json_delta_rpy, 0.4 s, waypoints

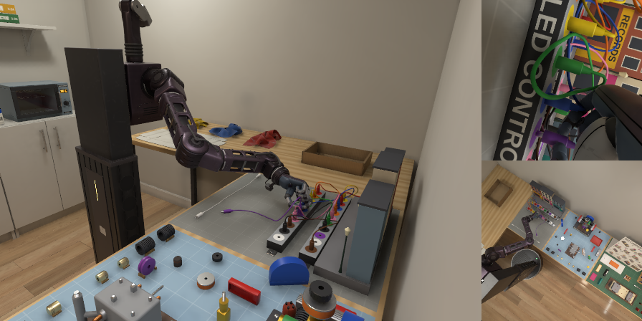R 118 -708 50, -70 -54 -47, 58 -81 7, 1, tips 13 29 90, 16 48 92, 5 38 52, -9 36 47, -18 35 42. Base. Camera -612 -1045 490, 74 58 -35, 63 -78 3

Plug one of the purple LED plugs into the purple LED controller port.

{"arm": {"position": {"x": -0.6, "y": 0.8, "z": -9.2}, "rotation": {"roll": 0.1, "pitch": 0.2, "yaw": 0.0}, "grip": 0.00, "thumb": {"thumb_x": 4.0, "thumb_y": 18.0, "thumb_z": -11.0}, "index": {"index_x": 3.0, "index_y": -17.0, "index_z": -12.0}, "middle": {"middle_x": 0.0, "middle_y": 0.1, "middle_z": 0.9}, "ring": {"ring_x": -0.2, "ring_y": 0.2, "ring_z": -0.1}, "little": {"little_x": 0.6, "little_y": 0.0, "little_z": 0.9}}, "base": {"forward": -0.4, "left": 0.0, "turn_left": 0.0}}
